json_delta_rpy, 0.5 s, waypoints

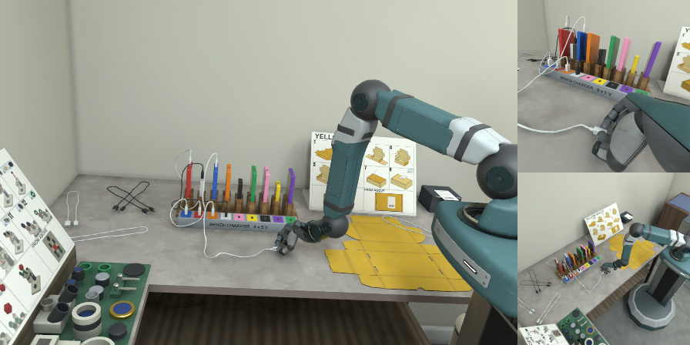R 423 -408 1, 54 -1 -84, 7 -100 6, 0, tips 17 35 106, 19 54 108, 7 44 63. Base. Camera 616 741 707, -9 -93 -37, -99 6 10

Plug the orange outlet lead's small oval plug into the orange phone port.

{"arm": {"position": {"x": -17.9, "y": 11.1, "z": 6.0}, "rotation": {"roll": -2.0, "pitch": 15.8, "yaw": 13.6}, "thumb": {"thumb_x": 0.9, "thumb_y": 6.9, "thumb_z": -3.0}, "index": {"index_x": 1.1, "index_y": -6.7, "index_z": -3.9}, "middle": {"middle_x": 0.0, "middle_y": 0.8, "middle_z": -0.5}}, "base": {"forward": 0.1, "left": 0.0, "turn_left": 0.0}}
